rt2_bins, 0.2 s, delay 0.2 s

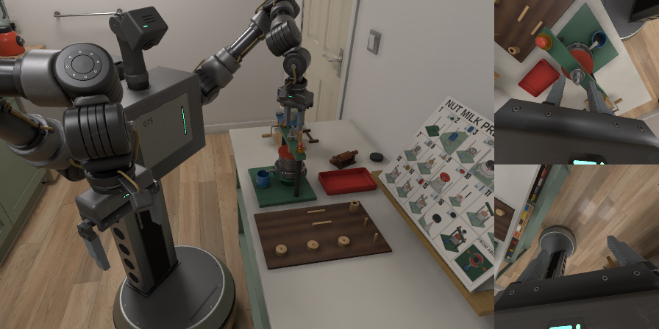R 423 -386 344, 0 0 -100, 0 -100 0, 110. L 414 295 251, 0 0 -100, -97 23 0, 41. Base. Camera 810 -620 768, -44 70 -56, 85 53 -2

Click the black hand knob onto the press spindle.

0 128 128 128 128 128 128 0 140 146 129 128 128 194 154 128 128 128
